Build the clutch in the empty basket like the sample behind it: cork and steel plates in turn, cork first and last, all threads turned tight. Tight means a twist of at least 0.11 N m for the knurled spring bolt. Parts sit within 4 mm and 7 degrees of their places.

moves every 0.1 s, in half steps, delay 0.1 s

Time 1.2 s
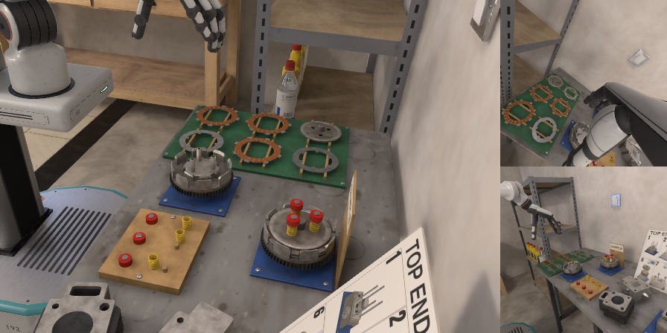C534 R466571470500600501598501483136t521485675i530648677m506649678r482650673l460647646e357500540

hold
Ri499500500m500497500
Ri497500500m500473498r500485502l500497502
Ri494500500m501438479r501441491l502469509
Ri493500499m502424446r502417458l509424494
Rm503446440r503431425l510415454
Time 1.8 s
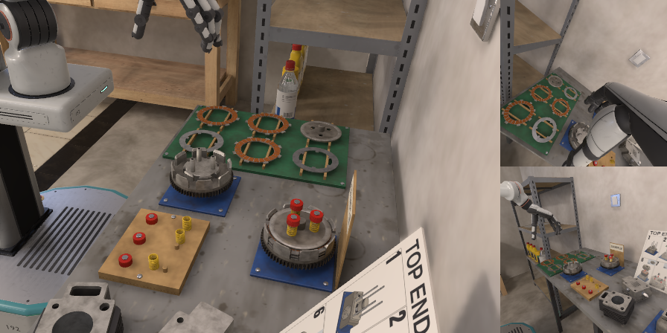C534 R466571470500600501598501483126t521485675i527648677m506615673r482625674l461637651e357500540

Rm502478458r502470436l506447436
Rl501486452
R500500500m500499491r501500492l500500482
Ri500501500m500500494r501500497l501502492
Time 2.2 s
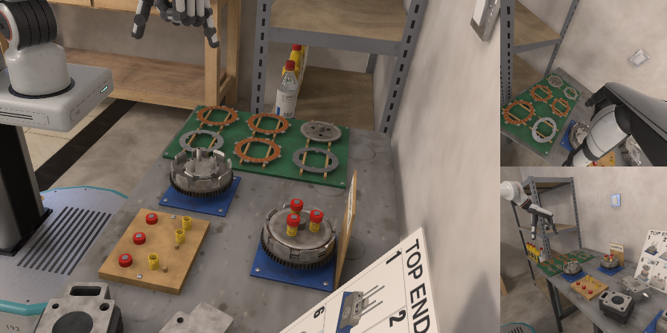C534 R466571470500600500598500482097t521484675i522643678m509562612r485557597l469554593e356500540

R502500508500496500500
R507500521500492500500t500507502i500494501m500500497r500500497l501501496
R516504542500484500500t500502501i499500500m500500499r500500499
R524510560500474500500t500505502i500498501l500500499
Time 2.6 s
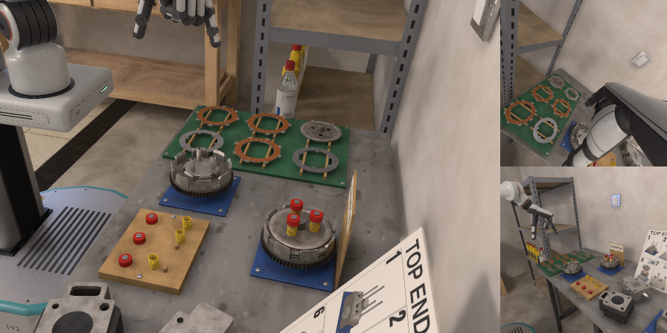C534 R466571471500600500599501485097t521484675i522644678m509562606r486557594l470555585e356500540

R531520574500468500500t500501500i500504499
R534532579502466499500
R534546584502464499500
R533556582501464497500
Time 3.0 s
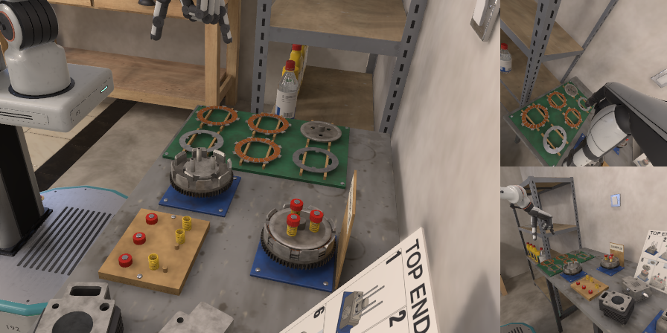C534 R473575487499600500600501508092t522490677i522643678m509562605r486557593l470555584e357500538

R532566580501466497500
R530572572502468499500
R527576567504470498500
R524576560504474498500
